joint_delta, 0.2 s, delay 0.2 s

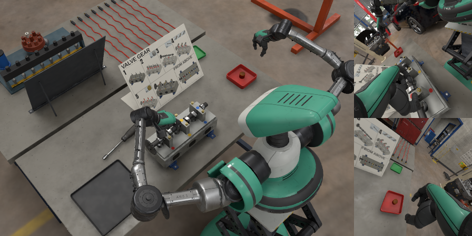R joints 114 87 -80 114 -103 86 -140, 473 -399 250, 0 0 -100, 97 -25 0, 23, tips 15 21 125, 15 73 125, 6 44 74, -10 40 66, -21 39 59. L joints 129 69 -110 110 133 -72 -55, 420 193 187, -1 0 -100, 2 100 0, 16, tips 17 -25 107, 17 -69 108, 7 -44 74, -10 -40 66, -21 -39 60. Torso joints 226. Base. Camera -263 698 1404, 47 -38 -80, -65 -76 -2

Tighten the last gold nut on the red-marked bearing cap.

R500500500499500500500499t500500500i500500500m500500500r500500499l501500500 L580621533545395475766522t497515508i498485509m500500499r500500499l500500499 B500500500
